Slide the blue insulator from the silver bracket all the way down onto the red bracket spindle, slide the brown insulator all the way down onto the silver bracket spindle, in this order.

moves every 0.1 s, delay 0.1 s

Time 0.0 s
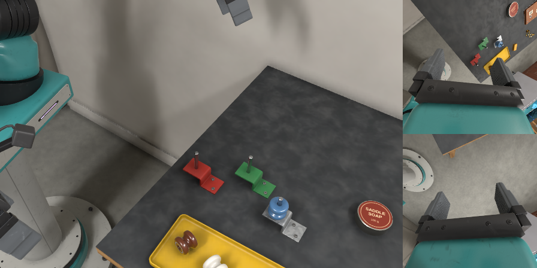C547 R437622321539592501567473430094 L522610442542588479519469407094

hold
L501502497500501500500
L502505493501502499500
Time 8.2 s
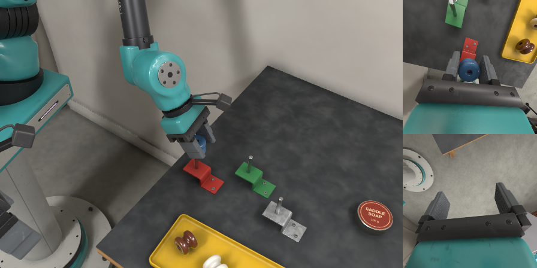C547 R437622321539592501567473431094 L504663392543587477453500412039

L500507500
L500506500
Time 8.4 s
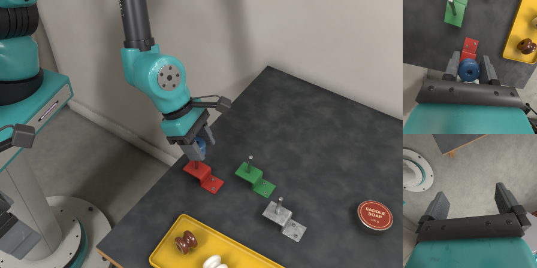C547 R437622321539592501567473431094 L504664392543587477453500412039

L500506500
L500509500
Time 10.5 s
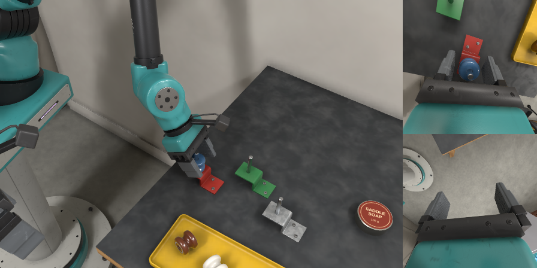C547 R439622322538593501567473431094 L504676392543587477453500412056

R528520513496502510500 L495471503
R535525516495503511500 L496466507500500499500
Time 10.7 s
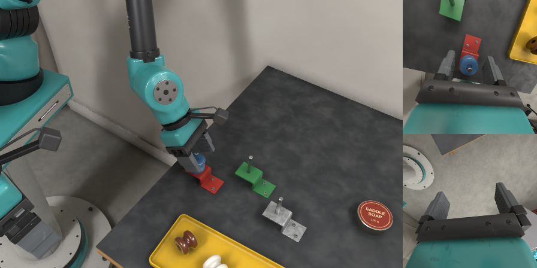C547 R444626324532595498567476430094 L503670393543587477453500412056

R538529518495504512500 L499466513500499498500
R540530520494503513500 L503466524499498497500
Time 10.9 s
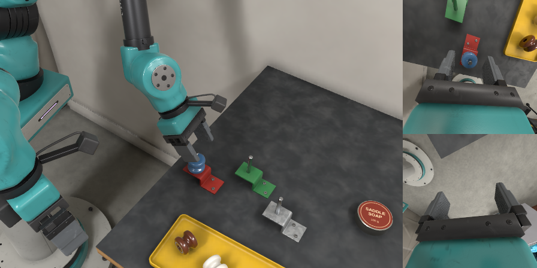C547 R451632328523597494568479429094 L502663395544587477453500412056

R539529519494503513500 L508468532498498496500
R540529519494504513500 L510469538497498495500
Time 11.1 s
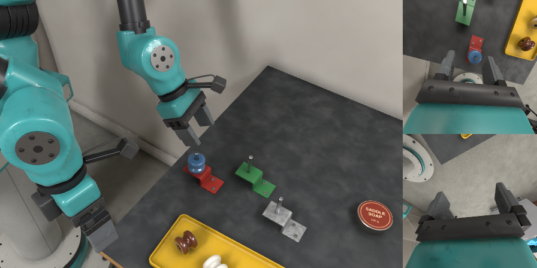C547 R460638332513598488568483429094 L503655401547585476455500411056

R540529519494504514460 L511470539497498494500
R540529520495503514460 L511469540497498494500
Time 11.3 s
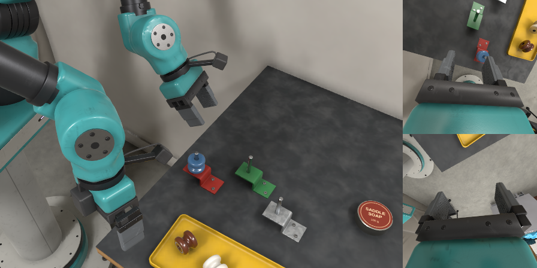C547 R469645336502599484567486427094 L505649409551583475456500410056

R540530519495503513460 L511469540497498495500
R539528519494503513466 L510470540497498495500
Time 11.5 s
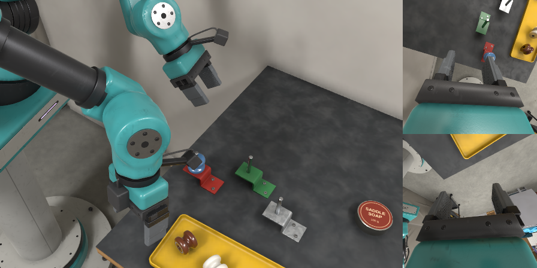C547 R477651341491598480567491426078 L508642418555580474457500410056

R539528519494503513500 L511470539498498494500
R538527519495503513500 L510471537498498495500
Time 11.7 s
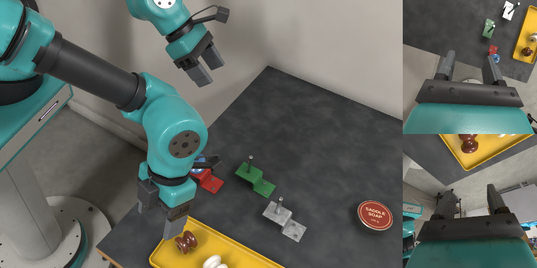C547 R486657345481595476566494425060 L510635427559577473459500409056

R534525517495503512500 L509475532498498496500
R529521515495502510500 L508480527498498496500
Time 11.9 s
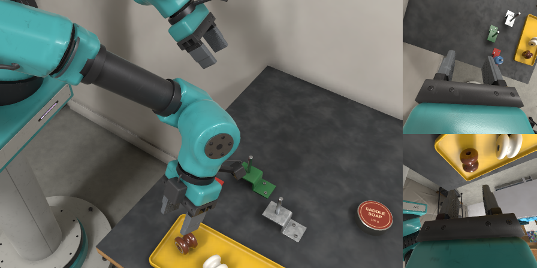C547 R494663349471592473564497423049 L512629435562574473460500408056

R522516510497502507500 L506484520498499497500
R515511507498501504500 L503489514499499498500
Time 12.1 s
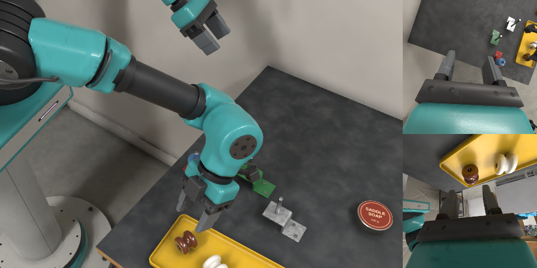C547 R500667352464588470563499423049 L513625440564572473461500408056

R509507505498500503500 L502494508
R504503502 L501497504
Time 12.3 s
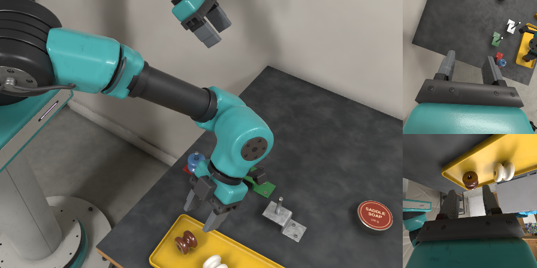C547 R503670354462587469563500422049 L513623443565571473462500408056

hold
hold
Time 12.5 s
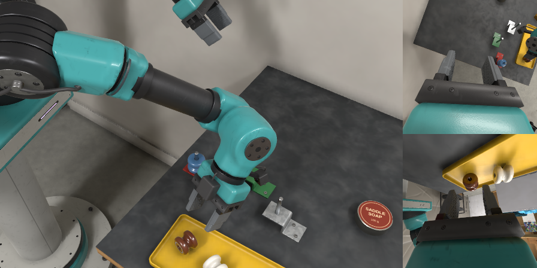C547 R503670354461586468563500422049 L514622443565571473462500408056

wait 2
R497504497
R493509494
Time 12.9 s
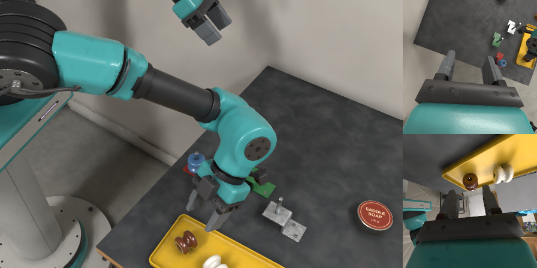C547 R503670354461586468563500422049 L514622443565571473462500408056

R487516489
R484521487
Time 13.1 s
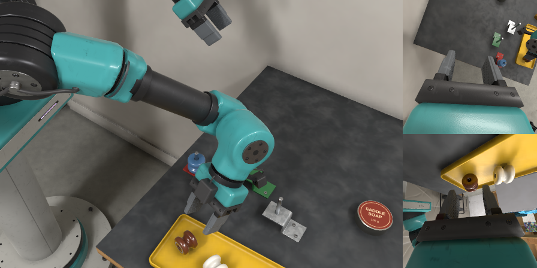C547 R502672353461586468563500422049 L514622443565571473462500408056

R486522488500499500500
R491519493
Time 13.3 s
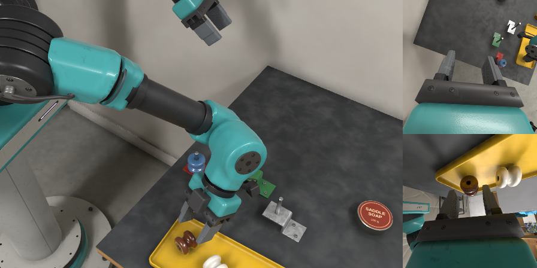C547 R498676350461586468563500422049 L514622443565571473462500408056

R495515496
R497511498
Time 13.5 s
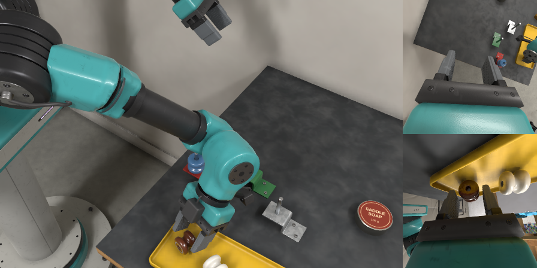C547 R496681348461586468564500423049 L514622443565571473462500408056

R499506499
hold
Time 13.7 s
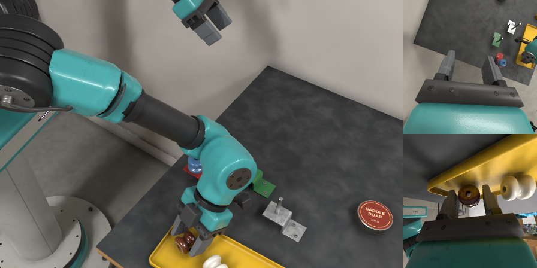C547 R496683347461586468564500423049 L514622443565571473462500408056

hold
R500500500500500500460
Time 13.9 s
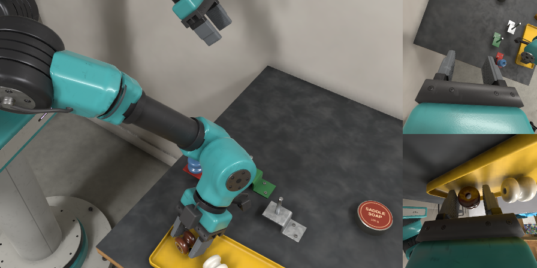C547 R496684347461587468564500423049 L514622443565571473462500408056

R500500500500500500460
R500500500500500500460
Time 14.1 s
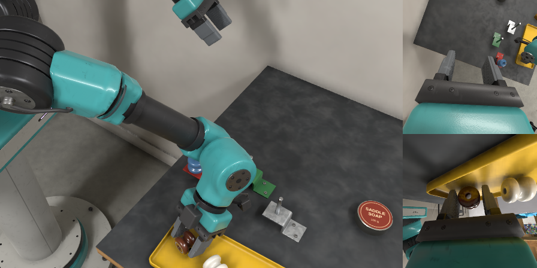C547 R496684347461587468564500423042 L514622443565571473462500408056

R500500500500500500461
hold
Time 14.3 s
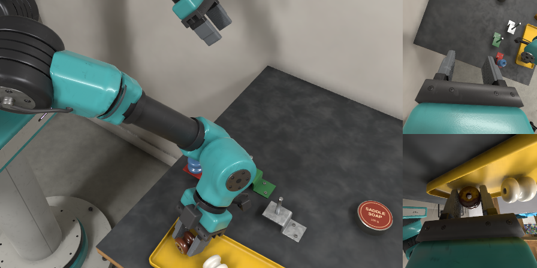C547 R496684347461587468564500423039 L514622443565571473462500408056

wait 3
R500495500
R500488500
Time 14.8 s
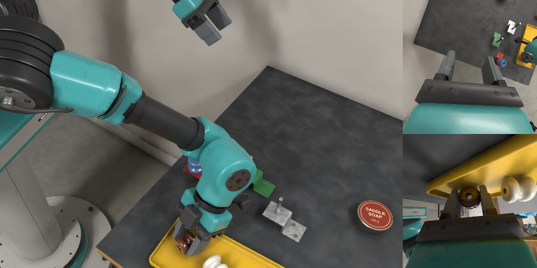C547 R496684347461586468564500423039 L514622443565571473462500408056

R500478500
R501470500501500499500
